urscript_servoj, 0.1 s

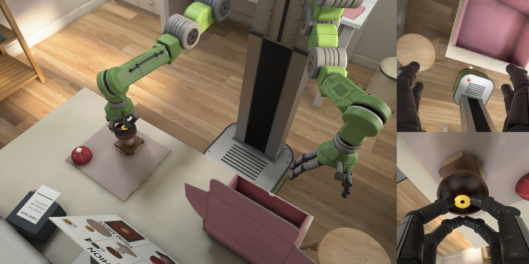R joints 2 13 55 27 31 -123 63, 573 -265 114, -9 -20 -97, 92 -40 0, 18, tips 18 -17 146, 18 17 146, -18 6 143, -18 -6 142. L joints 35 -27 91 51 134 141 -157, 433 399 214, 14 -7 -99, 32 -94 11, 126, tips 18 74 147, 18 -74 147, -18 -74 147, -18 74 147. Torso joints 759. Base. Camera 984 405 974, -49 -39 -78, -61 79 -1
servoj([0.0331, 0.2206, 0.9649, 0.4671, 0.5361, -2.1502, 1.0999]) # right
rq_move(219) # right
set_thumb([0.018, -0.017, 0.146]) # right
set_index([0.018, 0.017, 0.146]) # right
set_middle([-0.018, 0.006, 0.143]) # right
set_ring([-0.018, -0.006, 0.142]) # right
servoj([0.6035, -0.4755, 1.5813, 0.8840, 2.3322, 2.4566, -2.7350]) # left
rq_move(0) # left
set_thumb([0.018, 0.074, 0.147]) # left
set_index([0.018, -0.074, 0.147]) # left
set_middle([-0.018, -0.074, 0.147]) # left
set_ring([-0.018, 0.074, 0.147]) # left
set_torso([0.759])
set_base([0.000, 0.000, 0.0000])

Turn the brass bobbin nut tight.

servoj([0.0541, 0.3042, 0.9898, 0.2882, 0.6083, -2.1690, 1.5865]) # right
rq_move(250) # right
set_thumb([0.018, -0.003, 0.140]) # right
set_index([0.018, -0.003, 0.137]) # right
set_middle([-0.018, -0.003, 0.138]) # right
set_ring([-0.018, 0.003, 0.138]) # right
